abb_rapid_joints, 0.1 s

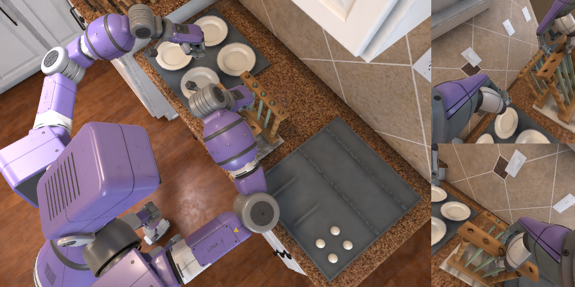R joints 110 15 -67 96 47 -103 72, 563 13 290, 0 0 -100, 100 -9 0, 26, tips 15 27 124, 24 68 125, 7 68 125, -11 43 56. L joints 102 58 -56 95 80 -63 4, 605 237 303, 17 -9 -98, -85 49 -19, 0, tips 35 -65 102, 21 -42 63, 6 -40 64, -10 -38 59. Torso joints 418. Base. Camera 273 -269 1118, 19 27 -94, 74 -67 -5
T_ROB_R: MoveAbsJ [110.3,15.4,-66.8,96.0,47.3,-103.5,71.7], vmax, fine, tool0;
T_ROB_R: g_MoveTo 25.8;
T_ROB_R: Set_thumb [15.4,27.4,124.0];
T_ROB_R: Set_index [24.0,68.1,125.1];
T_ROB_R: Set_middle [6.6,68.1,124.9];
T_ROB_R: Set_ring [-10.7,43.1,55.7];
T_ROB_L: MoveAbsJ [102.2,58.2,-56.4,95.3,80.5,-63.3,3.9], vmax, fine, tool0;
T_ROB_L: g_MoveTo 0.0;
T_ROB_L: Set_thumb [34.5,-65.2,101.8];
T_ROB_L: Set_index [20.6,-42.5,63.4];
T_ROB_L: Set_middle [5.8,-40.4,63.9];
T_ROB_L: Set_ring [-10.0,-37.9,58.6];
Set_torso [417.6];
Set_base [0.0,0.0,0.0];

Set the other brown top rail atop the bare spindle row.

T_ROB_R: MoveAbsJ [110.0,15.5,-66.7,96.1,46.8,-103.1,72.2], vmax, fine, tool0;
T_ROB_R: g_MoveTo 11.0;
T_ROB_R: Set_thumb [16.2,37.6,121.6];
T_ROB_R: Set_index [23.4,63.6,124.2];
T_ROB_R: Set_middle [6.3,63.6,123.3];
T_ROB_R: Set_ring [-10.8,43.1,55.6];
T_ROB_L: Set_thumb [34.2,-65.8,101.3];
T_ROB_L: Set_index [20.6,-42.5,63.7];
T_ROB_L: Set_middle [5.2,-39.7,64.6];
T_ROB_L: Set_ring [-9.9,-37.4,59.2];
